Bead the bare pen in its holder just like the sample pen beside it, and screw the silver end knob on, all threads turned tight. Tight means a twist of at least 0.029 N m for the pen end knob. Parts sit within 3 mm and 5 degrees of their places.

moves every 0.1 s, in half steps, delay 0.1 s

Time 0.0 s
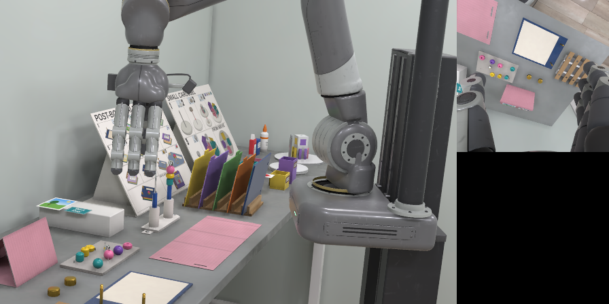C512 R462574587500600500501500400152t500408676i530590678m500590678r470590678e544479635

hold
Ri500503499r500503499
Ri500513494r500513494
Ri500520490r500520490
Ri500527483r500527483
Ri500521485r500521485
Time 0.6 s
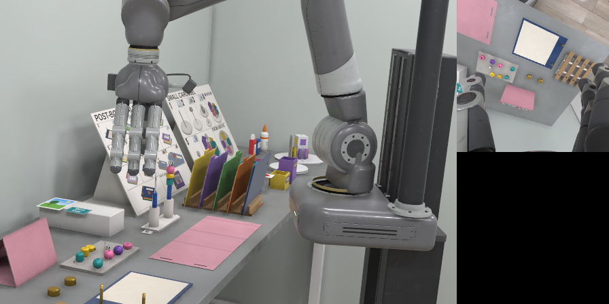C512 R462574587500600500501500400152t500408676i530606671m500590678r470606671e544479635

Ri500513489r500513489
Ri500507494r500507494
hold
Rt500501500m500499500
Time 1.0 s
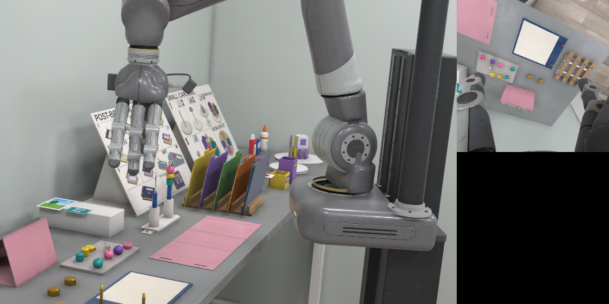C512 R462574587500600500501500400152t500407676i530624657m500590678r470624657e544479635

R495506505t500509500m500491500
R486518512t500512500m500488500
R475536523500494500500t500511499m500489499
R465552534500484500500t500509499m500490499
R456562540500476500500t500507500m500489500
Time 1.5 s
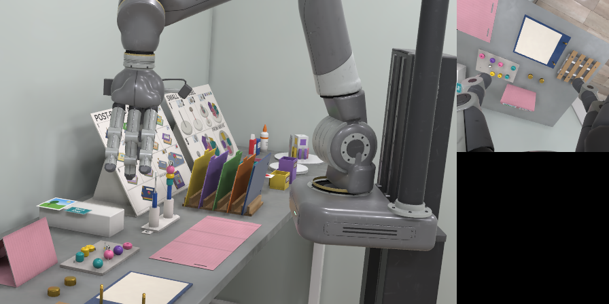C512 R459578590500600500502500400136t500419676i530625657m500578678r470625657e542480635

R453568543500472500500t500507500m500488500
R452570545500472500500t500507500m500488500
R452570545499472502500t500507500m500488500
R450570546499470502500t500508500m500488500
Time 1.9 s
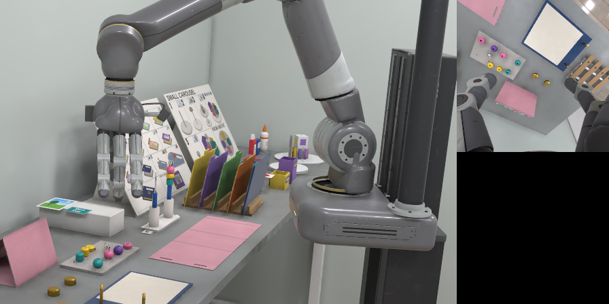C512 R449592599501600500522500403113t500427676i530625657m500564678r470625657e531484636

R450568546500472502500t500508499m500488500
R452570545500472502500t500509500m500488497
R453572543500472502500t500509500m500488491
R456572540500472502500t500510500m500487485
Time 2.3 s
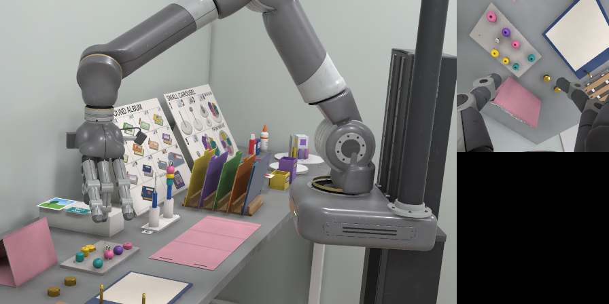C512 R438608609501600500544500410089t500436676i530625657m500549677r470625657e518490639

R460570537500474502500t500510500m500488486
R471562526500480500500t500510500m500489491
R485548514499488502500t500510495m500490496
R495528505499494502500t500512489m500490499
